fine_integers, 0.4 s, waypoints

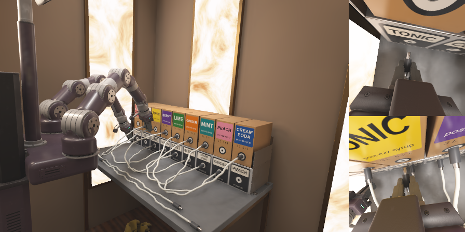R 596 107 176, 43 15 -89, -1 -98 -17, 16. L 587 318 57, 42 0 -91, 0 -100 0, 16. Base. Camera -201 -951 488, 69 71 -16, 72 -69 5
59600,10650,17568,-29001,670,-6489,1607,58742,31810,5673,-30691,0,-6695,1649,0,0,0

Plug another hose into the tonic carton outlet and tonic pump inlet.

59610,10660,17565,-29002,680,-6480,14,58795,31790,5987,-30689,-4,-6698,42,-2,3,1
